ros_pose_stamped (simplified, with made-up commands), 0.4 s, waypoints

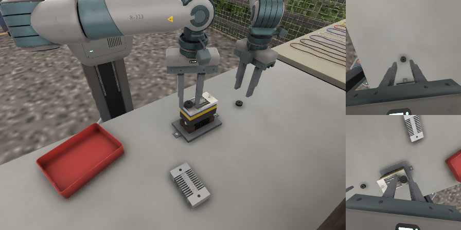R 637 111 125, 0 0 -100, -47 -88 0, 37. L 632 358 78, 0 0 -100, 100 4 0, 45. Base. Camera 1005 -153 512, -62 35 -70, 50 87 -1
right_pose: {position: {x: 0.6374, y: 0.1114, z: 0.1250}, orientation: {x: 0.970, y: -0.241, z: -0.002, w: 0.000}}
right_gripper: {position: 0.0372}
left_pose: {position: {x: 0.6322, y: 0.3580, z: 0.0781}, orientation: {x: 0.693, y: 0.721, z: -0.001, w: 0.001}}
left_gripper: {position: 0.0455}
base: {forward: 0.0000, left: 0.0000, turn_left: 0.000}

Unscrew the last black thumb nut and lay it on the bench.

right_pose: {position: {x: 0.6372, y: 0.1110, z: 0.1246}, orientation: {x: 0.808, y: -0.589, z: 0.001, w: 0.003}}
left_pose: {position: {x: 0.6320, y: 0.3580, z: 0.0778}, orientation: {x: 0.693, y: 0.721, z: -0.001, w: 0.001}}
